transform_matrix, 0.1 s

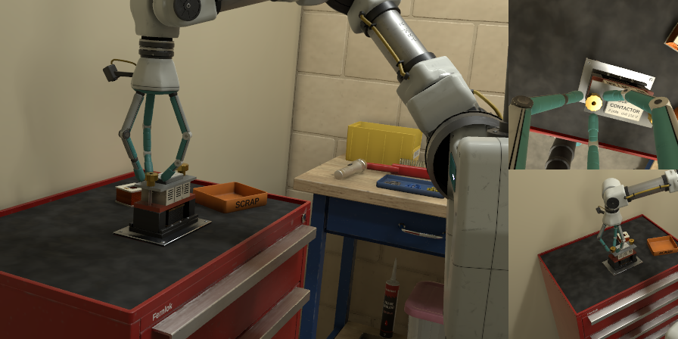R 574 -171 119, 0 0 -100, -44 -90 0, 34, tips 0 -23 200, 20 12 200, -20 12 200. Base. Camera 154 866 392, 22 -95 -22, -97 -24 7
matrix: 0.897 -0.442 -0.003 0.574 -0.442 -0.897 0.004 -0.171 -0.004 -0.002 -1.000 0.119; gripper: 0.034; thumb: 0.000 -0.023 0.200; index: 0.020 0.012 0.200; middle: -0.020 0.012 0.200
base: 0.000 0.000 0.000

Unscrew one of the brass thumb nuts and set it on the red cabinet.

gripper: 0.028; thumb: 0.000 -0.017 0.200; index: 0.015 0.009 0.200; middle: -0.015 0.009 0.200
